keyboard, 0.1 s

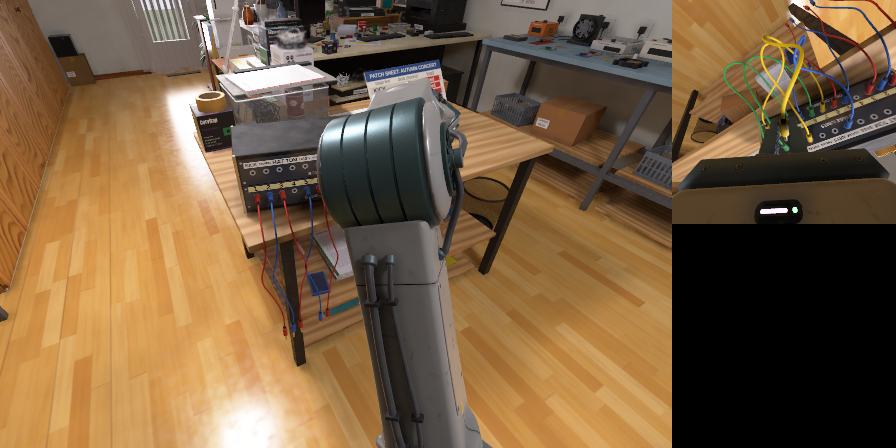R 127 406 669, -19 84 50, -98 -20 -3, 13. Base. Head -11 39. Camera 1315, 0 63 78, 100 0 0

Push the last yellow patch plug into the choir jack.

> a6 f7 w23 i1 q3 l3 x13
